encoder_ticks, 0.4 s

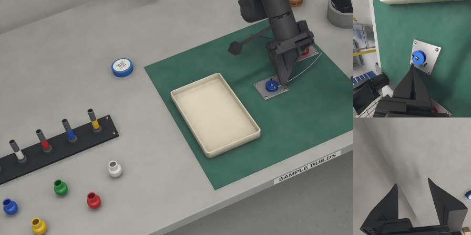R joints 1 25 73 82 92 1, 399 -299 125, 0 -4 -100, -1 100 -4, 75. L joints 56 20 115 79 105 -115, 248 171 20, -10 59 -80, 6 -80 -60, 0. Camera 600 992 934, -7 -66 -75, -96 26 -13
2063,2331,2875,2983,3100,2058,75,2681,2278,3357,2947,3239,745,0

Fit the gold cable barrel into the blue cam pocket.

2063,2331,2875,2983,3100,2058,75,2681,2280,3360,2947,3242,744,0
